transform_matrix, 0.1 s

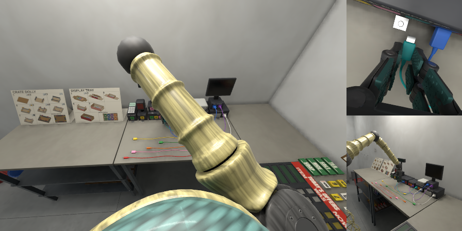R 807 -307 53, 5 -2 -100, -41 -91 0, 17. Base. Head -27 42. Camera 125 -39 763, 66 -34 -67, -46 -89 0
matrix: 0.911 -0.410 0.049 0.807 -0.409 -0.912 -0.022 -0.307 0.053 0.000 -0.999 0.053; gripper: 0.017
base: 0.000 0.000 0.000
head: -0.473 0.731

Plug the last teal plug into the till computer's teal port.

matrix: 0.911 -0.409 0.049 0.809 -0.408 -0.913 -0.022 -0.307 0.053 0.001 -0.999 0.053; gripper: 0.000
